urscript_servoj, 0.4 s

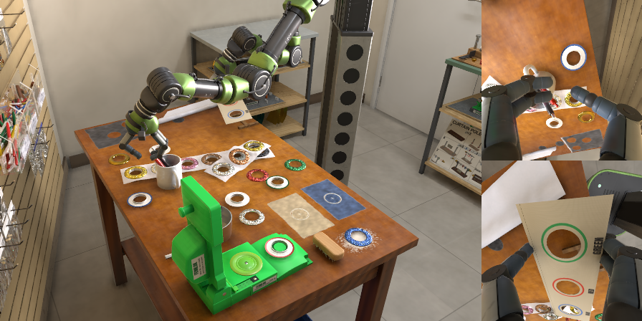R joints -51 -2 123 -24 -85 -149, 376 62 88, 5 0 -100, -97 -25 -5, 80, tips 0 -51 145, 12 46 145, -12 46 145. L joints 45 41 69 25 -79 142, 578 661 140, -1 0 -100, 100 9 -1, 24, tips 0 21 129, 12 -20 130, -12 -20 130. Torso joints 599. Base. Camera 304 1769 827, 0 -85 -53, -100 -1 1
servoj([-0.8868, -0.0290, 2.1382, -0.4239, -1.4826, -2.6087]) # right
rq_move(92) # right
set_thumb([0.000, -0.051, 0.145]) # right
set_index([0.012, 0.046, 0.145]) # right
set_middle([-0.012, 0.046, 0.145]) # right
servoj([0.7906, 0.7127, 1.2117, 0.4304, -1.3761, 2.4777]) # left
rq_move(207) # left
set_thumb([0.000, 0.021, 0.129]) # left
set_index([0.012, -0.020, 0.130]) # left
set_middle([-0.012, -0.020, 0.130]) # left
set_torso([0.599])
set_base([0.000, 0.000, 0.0000])

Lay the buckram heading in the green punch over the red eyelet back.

servoj([-0.8881, -0.0288, 2.1371, -0.4266, -1.4825, -2.6098]) # right
rq_move(123) # right
set_thumb([0.000, -0.020, 0.141]) # right
set_index([0.012, 0.027, 0.145]) # right
set_middle([-0.012, 0.027, 0.145]) # right
servoj([0.7888, 0.7189, 1.1698, 0.4238, -1.3435, 2.4783]) # left
rq_move(200) # left
set_thumb([0.000, 0.023, 0.129]) # left
set_index([0.012, -0.022, 0.130]) # left
set_middle([-0.012, -0.022, 0.130]) # left
set_base([0.000, 0.000, 0.0001])
